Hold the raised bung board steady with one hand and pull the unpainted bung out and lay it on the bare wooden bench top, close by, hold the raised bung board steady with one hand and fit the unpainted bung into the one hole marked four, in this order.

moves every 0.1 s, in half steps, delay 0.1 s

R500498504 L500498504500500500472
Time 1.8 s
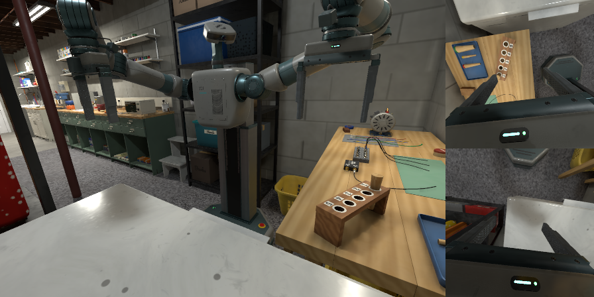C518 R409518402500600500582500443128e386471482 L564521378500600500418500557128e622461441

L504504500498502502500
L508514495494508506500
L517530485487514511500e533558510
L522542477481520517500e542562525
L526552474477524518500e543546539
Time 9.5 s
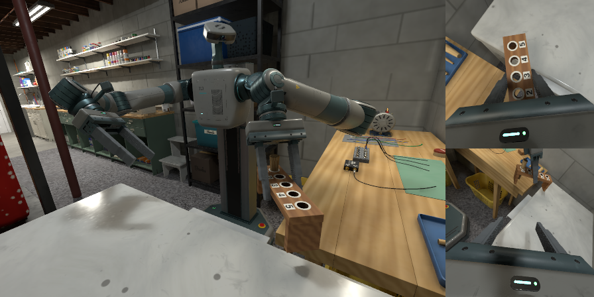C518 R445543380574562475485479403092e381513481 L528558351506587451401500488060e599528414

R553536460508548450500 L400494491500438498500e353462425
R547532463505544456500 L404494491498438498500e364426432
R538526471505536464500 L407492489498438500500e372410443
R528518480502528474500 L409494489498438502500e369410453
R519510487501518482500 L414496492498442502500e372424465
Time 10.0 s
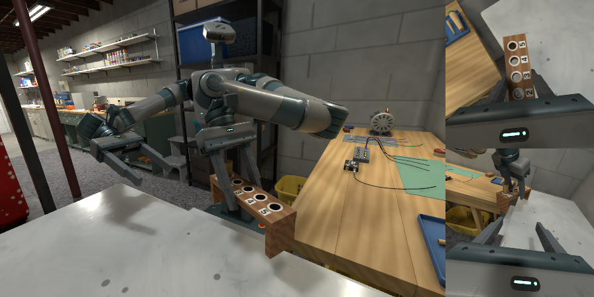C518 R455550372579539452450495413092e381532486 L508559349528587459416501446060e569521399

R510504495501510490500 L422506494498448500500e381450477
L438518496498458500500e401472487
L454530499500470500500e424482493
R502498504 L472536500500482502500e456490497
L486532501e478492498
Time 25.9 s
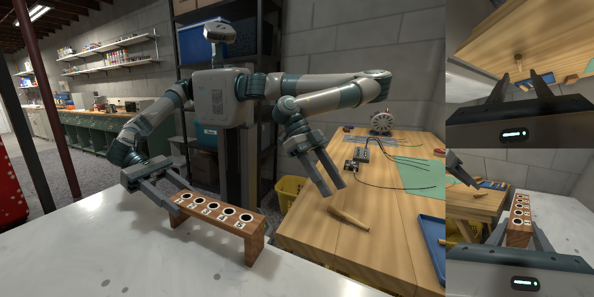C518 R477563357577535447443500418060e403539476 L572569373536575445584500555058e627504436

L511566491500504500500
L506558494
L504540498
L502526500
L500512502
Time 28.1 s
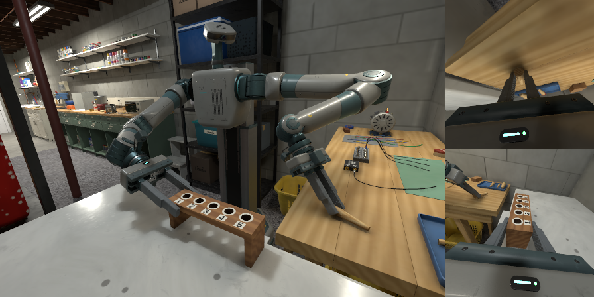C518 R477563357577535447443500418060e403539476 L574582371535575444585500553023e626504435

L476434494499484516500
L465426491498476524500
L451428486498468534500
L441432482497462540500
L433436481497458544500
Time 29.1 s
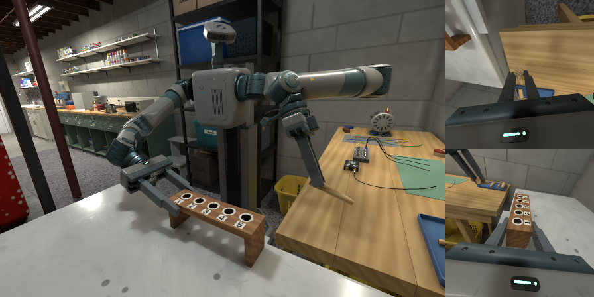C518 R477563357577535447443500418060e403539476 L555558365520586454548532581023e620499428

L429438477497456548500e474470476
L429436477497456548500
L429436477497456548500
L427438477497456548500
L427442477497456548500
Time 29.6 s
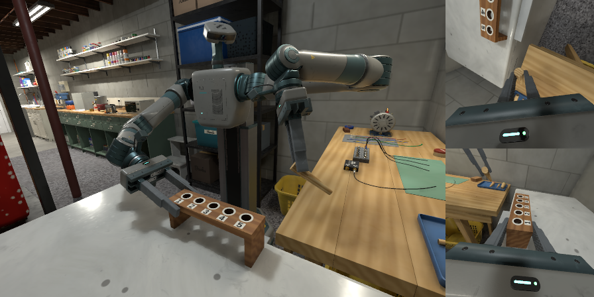C518 R477563357577535447443500418060e403539476 L541545360505589456508544589023e615493423

L428448475497456548500
L430458475497456548500
L430468475497456548500
L430478475497456548500
L430486473496456550500
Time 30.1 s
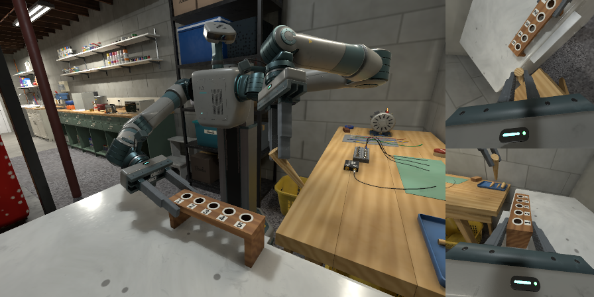C518 R477563357577535447443500418060e403539476 L527536355490588453466541584023e611490419

L430490473496456550500
L430494475496456550500
L432494475497456548500
L432494475497456548500e471496480
L434496475497458546500
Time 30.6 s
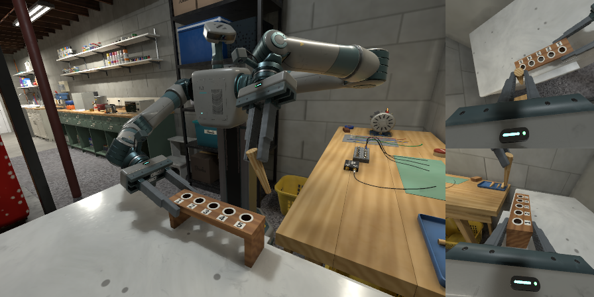C518 R477563357577535447443500418060e403539476 L513534349477581446430525567023e607490416

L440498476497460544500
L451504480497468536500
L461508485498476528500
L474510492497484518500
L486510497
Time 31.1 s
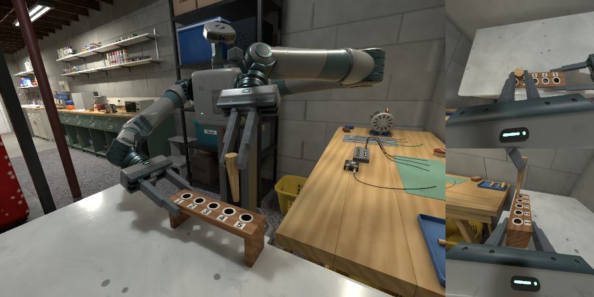C518 R477563357577535447443500418060e403539476 L502535344471572437411504546023e602490412

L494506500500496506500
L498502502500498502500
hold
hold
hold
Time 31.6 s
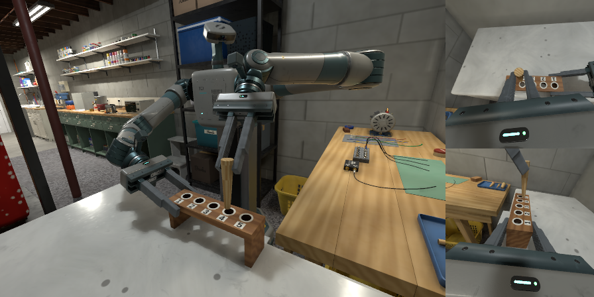C518 R477563357577535447443500418060e403539476 L500536343470571436409500542023e601491412

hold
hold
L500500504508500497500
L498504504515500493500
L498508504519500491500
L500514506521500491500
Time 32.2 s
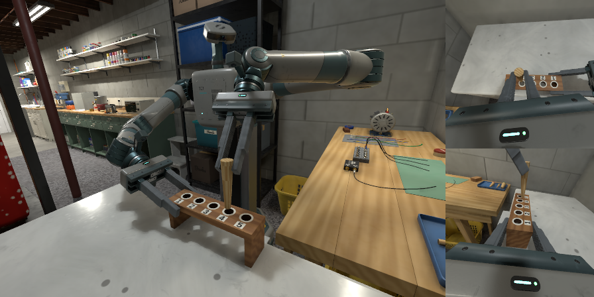C518 R477563357577535447443500418060e403539476 L500537343471573438409500542023e600491411

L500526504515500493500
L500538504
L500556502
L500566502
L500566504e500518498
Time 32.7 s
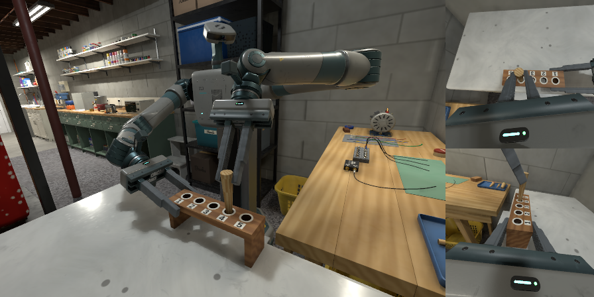C518 R477563357577535447443500418060e403539476 L500544344475580445409500542023e597491409

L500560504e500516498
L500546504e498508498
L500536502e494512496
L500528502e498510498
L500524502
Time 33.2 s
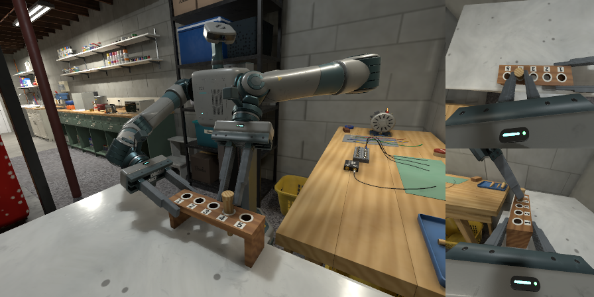C518 R477563357577535447443500418060e403539476 L500555344475579445409500542023e597494409

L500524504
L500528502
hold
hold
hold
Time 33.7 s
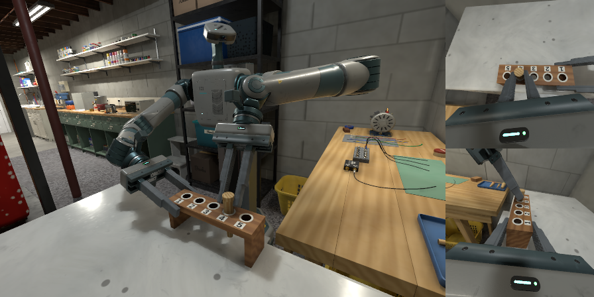C518 R477563357577535447443500418060e404539476 L500556344474578443409500542023e597495409

R500504502500500500500 L500520502
R500506502 L500514502
R500508504 L500506502
R500510504 L498498504
R498510504502500502500 L498492502
L498488502
hold
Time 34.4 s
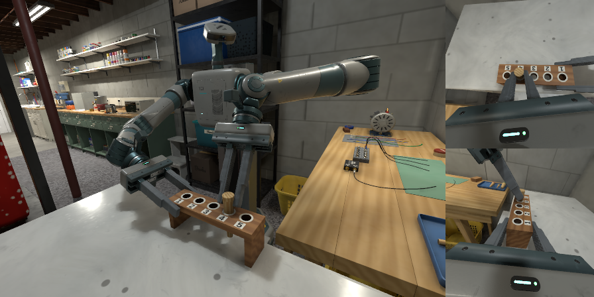C518 R477563357577535447443500418060e403539476 L500556344474579444409500542022e597495409

hold
hold
hold
hold
R500508504500500502500 L500496502
R500504504 L500500502
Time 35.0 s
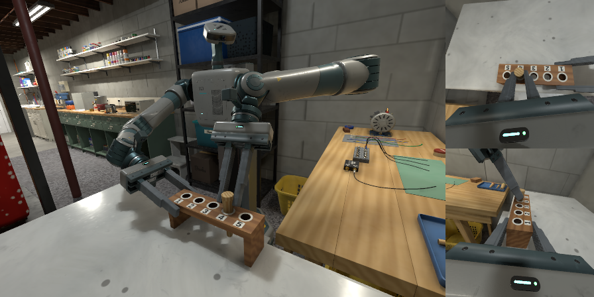C518 R476563357577534446443500418060e403540476 L500555344475580445409501542022e596494409

R500500504500498500500 L500502502
R500498504500498500532 L500502504500498502532
R500496504498498498500
L500500504
hold
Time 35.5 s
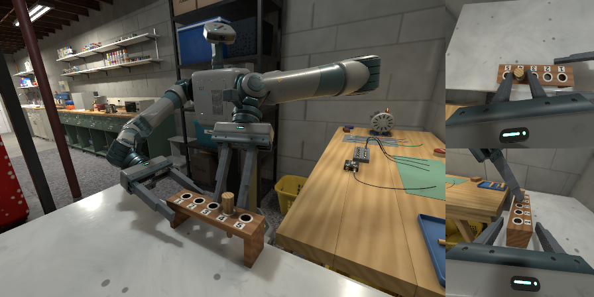C518 R476564357577534446443500418092e403540476 L500556343475580445409500542054e597494409

L502496504
R489492511 L500486504500498500500
R477484518 L500474502500496500500
R453468535 L498452502500488500500
R434450549 L498438502502478498500
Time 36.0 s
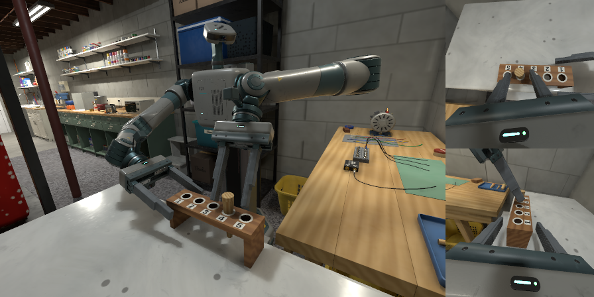C518 R475563358578533446443500418092e401540477 L500554344475580445409500541055e597494409

R417430560 L496440504504460498500e446462474
R411418566 L492454503506444498500
R411410568 L488472503506430498500
R415414564 L486486505506420498500
R432426553 L484494505506416500500
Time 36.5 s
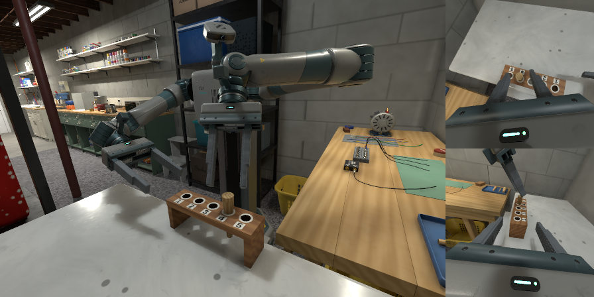C518 R460550369577533446443500418092e382535486 L499545344491581443401499514055e587488404

R449446540 L483498509506414500537e370480461
R472466524 L483500511508412503500
R487482513 L483502513506412502500
L481504513506414502500
L481508515506418502500e385502484
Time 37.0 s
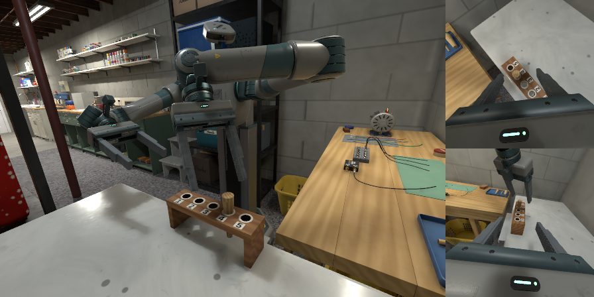C518 R450540376578533446443500418092e373530493 L496545344523585452410499456092e563484397

L483520515506430502500e403502489
L487538513504444502500e424500495
L491556509502464502500e450510496
L496568506500480502500
L498562504
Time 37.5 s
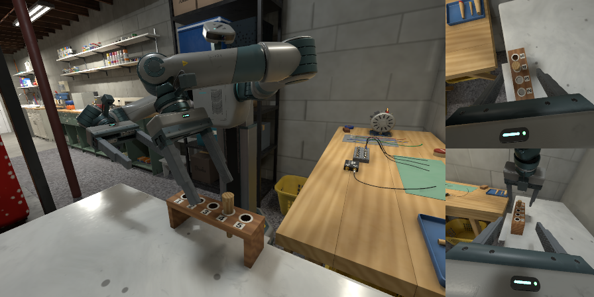C518 R450539376578533446443500418092e372530493 L492550346540587470440500420092e546484394

L500550502
hold
L500512504
hold
hold
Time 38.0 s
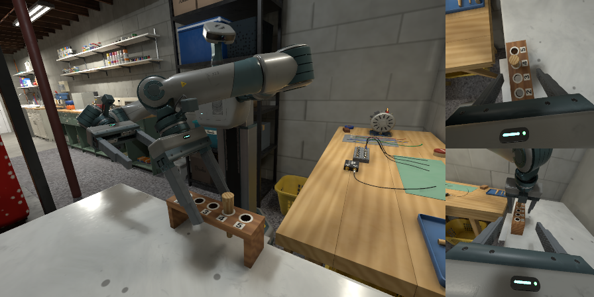C518 R450539376578533446443500418092e372530493 L492560346541587472443500418092e544489394

hold
L500498502
R500498504
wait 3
L500506502
L500514502
L500526502
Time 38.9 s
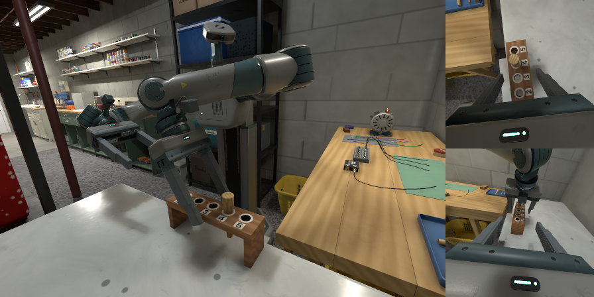C518 R450540376578533446443500418092e372530493 L492561346541587472443500418092e544489394

L500532504
L500530504
L500522504
hold
hold
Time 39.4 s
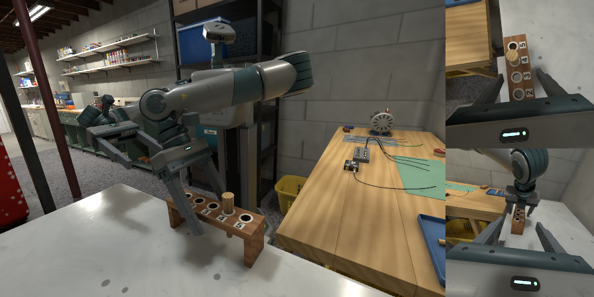C518 R450540376578533446443500418092e372530493 L492567346541587472443500418092e544492394

hold
L500498502500502500460
L500498502500502500460
L500498502500500500460
L500498502500500500460
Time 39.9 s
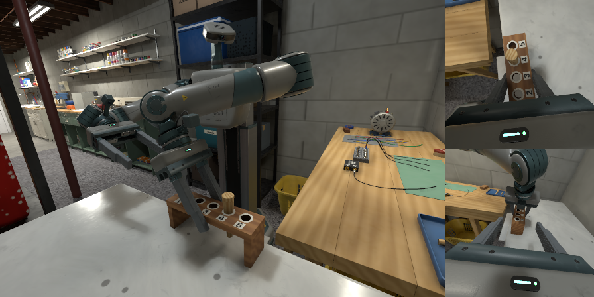C518 R450540376578533446443500418092e372530493 L492567346541587471442500418059e544493394

L500498502500500500490
L500498502500500500490
L500498502500500500490
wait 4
L500488502
L502478504
L510464505498506500500
L520456507498514500500
L537454509498526500500e556474506
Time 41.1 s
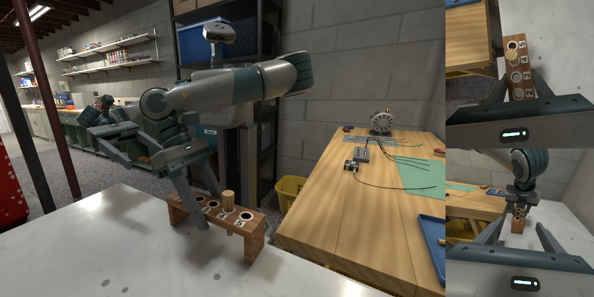C518 R450540376578533447443500418092e372530493 L493565346541587471442500419060e545492394

L555458510500536500500e582476510
L573470511500548498500e613482518
L585482512502556498500e631494525
L593492515502560498500e648502537
L595494517502562500500
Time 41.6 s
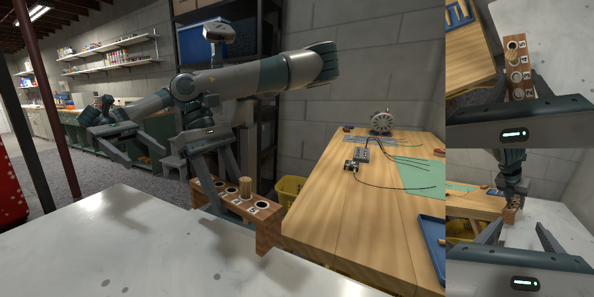C518 R450540376578533446443500418092e372530493 L504558348532586461423500437060e564487396

L595496519500564500500
L593496521500564500500
L593496521500564500500
L593496521500564500500
L593496521498564500500
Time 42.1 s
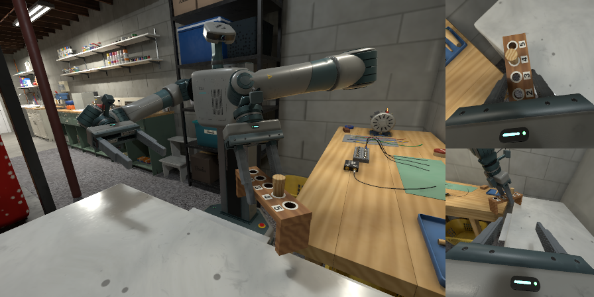C518 R450539376578533446443500418092e372530493 L523558351512587452403500477060e596491409

L595496521498564500500
L595496523498564500500
L595496523500564500500
L595496523500564500500
L595496523498564500500
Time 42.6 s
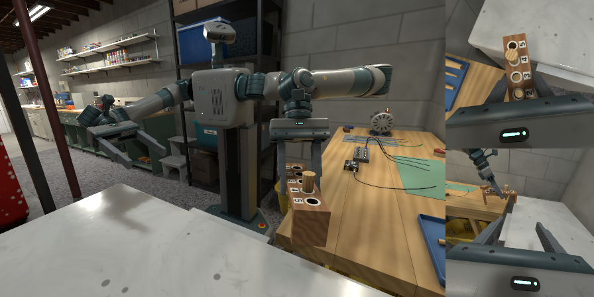C518 R450539376578533446443500418092e372530493 L542558354489587451402499522060e623500430

L594494525498564500500e563546599
L594494525498564500500
L594496527498564500500
L594500527498564500500
L586508524498558498500
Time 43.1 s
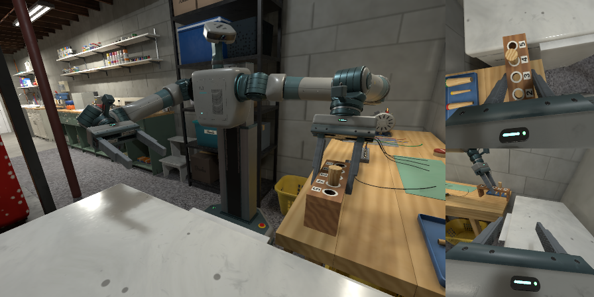C518 R450539376578533446443500418092e372530493 L561558359468587461422499562060e636509451

L577516522498550498500
L557532518500538498500
L541546513500528500500
L523558510
L512562507e500510502
